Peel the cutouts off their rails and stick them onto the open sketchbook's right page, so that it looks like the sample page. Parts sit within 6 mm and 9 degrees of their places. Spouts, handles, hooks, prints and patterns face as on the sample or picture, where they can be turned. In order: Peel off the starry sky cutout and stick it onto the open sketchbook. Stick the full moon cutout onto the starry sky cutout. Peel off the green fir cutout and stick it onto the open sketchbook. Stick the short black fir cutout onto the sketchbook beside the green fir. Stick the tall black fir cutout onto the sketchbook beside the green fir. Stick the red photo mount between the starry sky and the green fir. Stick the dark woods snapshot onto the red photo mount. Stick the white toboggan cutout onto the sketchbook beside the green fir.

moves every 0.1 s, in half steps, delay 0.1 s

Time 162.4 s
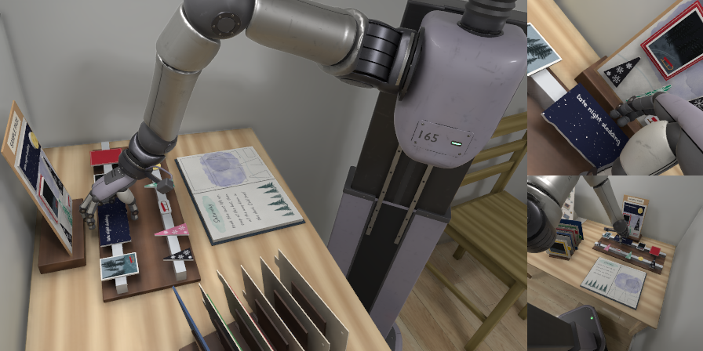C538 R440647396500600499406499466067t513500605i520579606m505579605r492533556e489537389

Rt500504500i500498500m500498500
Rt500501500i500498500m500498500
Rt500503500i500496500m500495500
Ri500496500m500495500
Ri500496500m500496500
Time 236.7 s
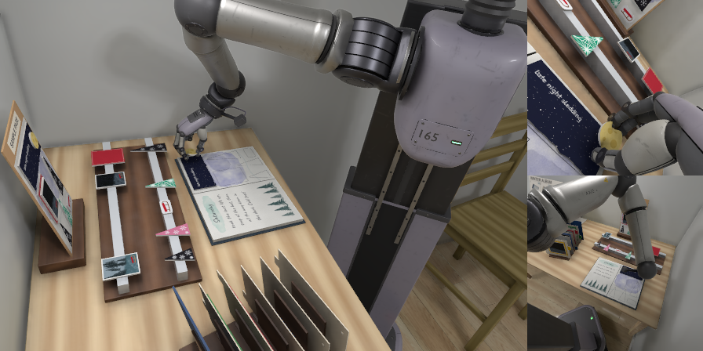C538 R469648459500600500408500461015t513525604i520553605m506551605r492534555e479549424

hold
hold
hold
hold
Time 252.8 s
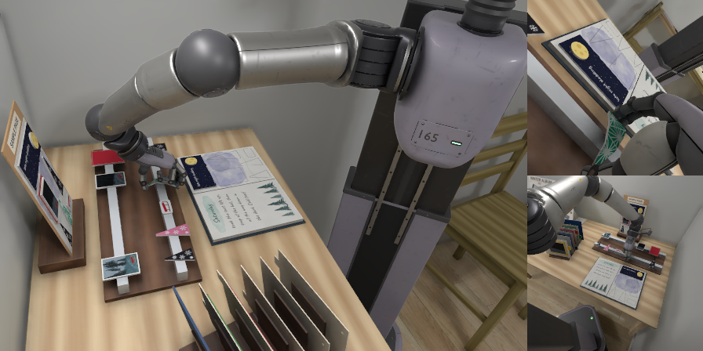C538 R457647426499600500594501534055t513506604i520573605m505572605r492535550e486557386

Rt499500500i500501500m500501500r500499501
Rt500499500m500501500r500499502
R502496501
R502492501t500499500m500501500r500500502
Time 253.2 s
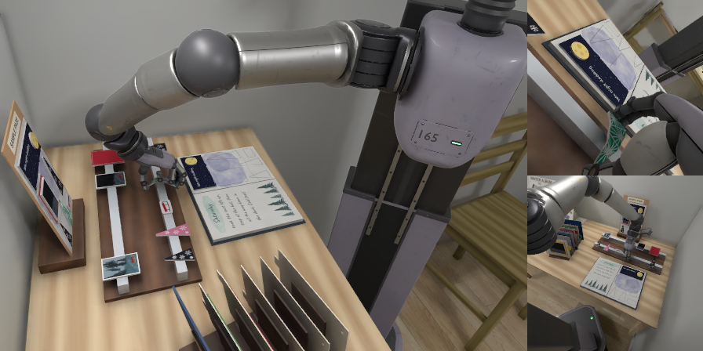C538 R457647426499600500594501534054t513507604i520573605m505573605r492534552e486557386

R502488501
R502482499
R502476499r500500501
R502468499
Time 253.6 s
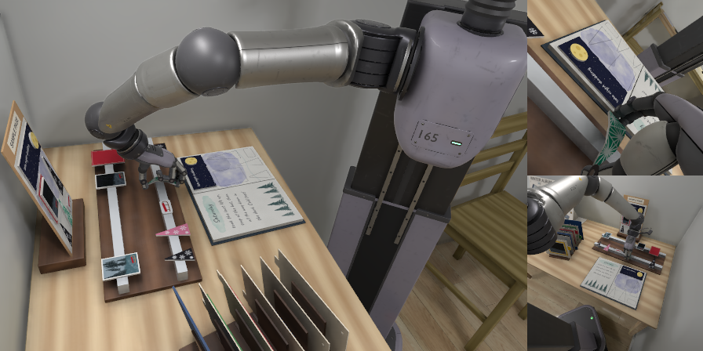C538 R457646426499600500594501534055t513506604i520574605m505573605r492534553e486557386

R502470501
hold
hold
hold
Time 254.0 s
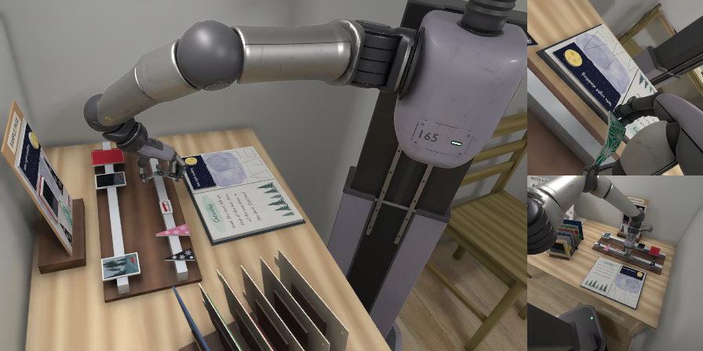C538 R457642426499600500594501534056t513506604i520574605m505573605r492534554e487554385

hold
R518490511
R537482524500498500500t500499500
R566482547
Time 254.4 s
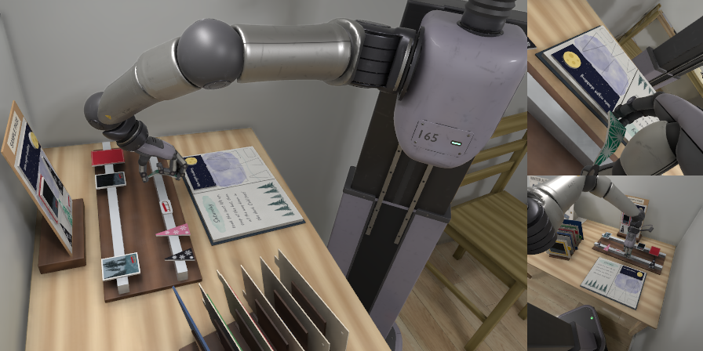C538 R458641427499600500594501534056t513506604i520574605m505573605r492534554e487553385

R592486566500496500500e507464498
R609492579
R618496586500496500500
R621498589
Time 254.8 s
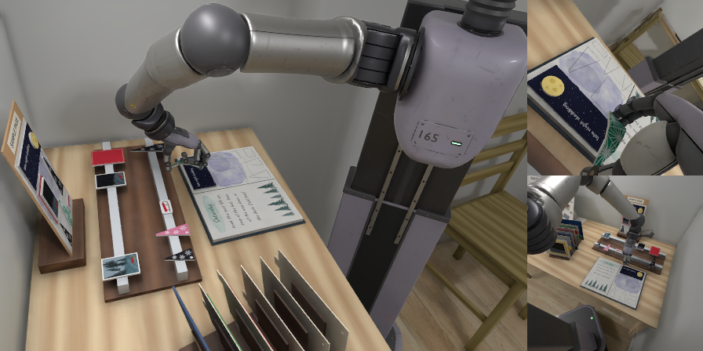C538 R471639437499600500593501536057t513505604i520574605m505574605r492534554e488548384

R623498589502496499500
R623498589502496499500
R624500587502496499500e480486553
R616510583500496500500e474494567
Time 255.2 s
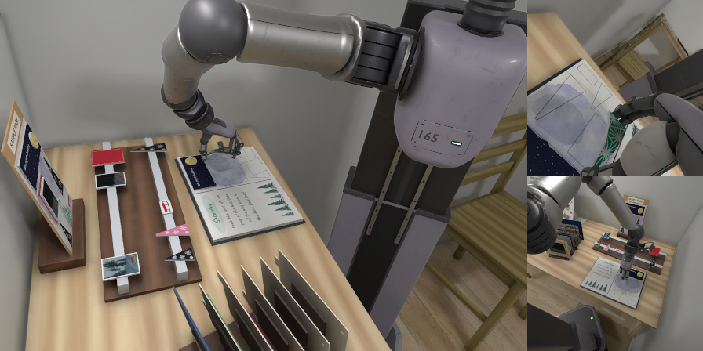C538 R490639451499600500593501537057t513505604i520574605m505574605r492534554e487545387

R604522574501496498500
R577532554
R547536531
R524528513500498500500
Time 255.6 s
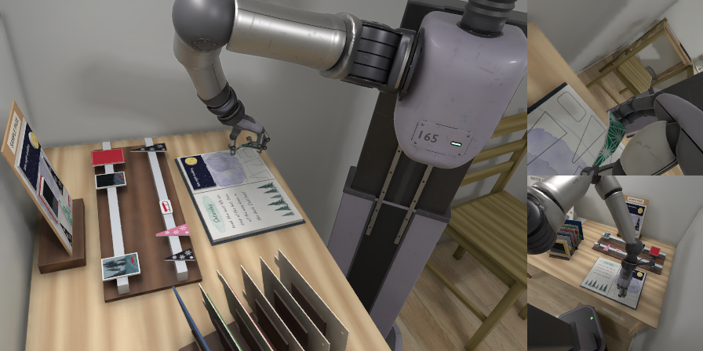C538 R504643462500600500592500539057t513505604i520574605m505574605r492534554e483545397

hold
hold
hold
hold
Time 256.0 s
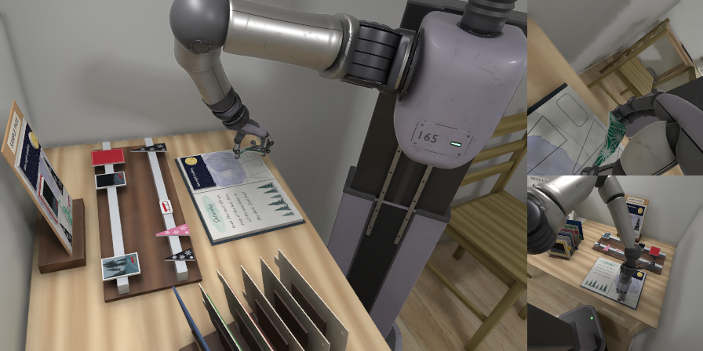C538 R506646463500600500592500540057t513505604i520574605m505574605r492534554e482547400

hold
hold
R501500498
hold
hold
R501500498
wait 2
R502504501
R502510499
R502518499502500501500
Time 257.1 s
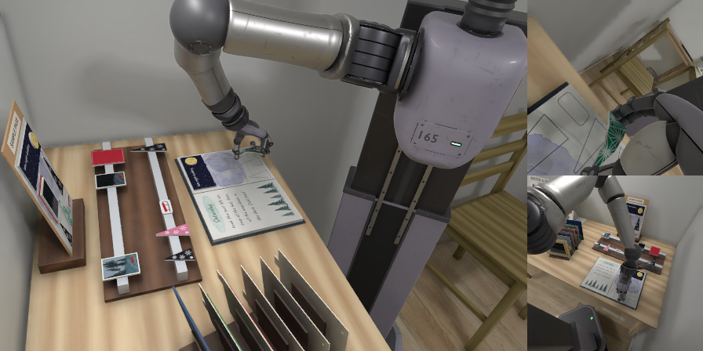C538 R506646462500600500592500540057t513505604i520574605m505574605r492534554e482548401

R502522499
R504520499
R502516499
R502510501
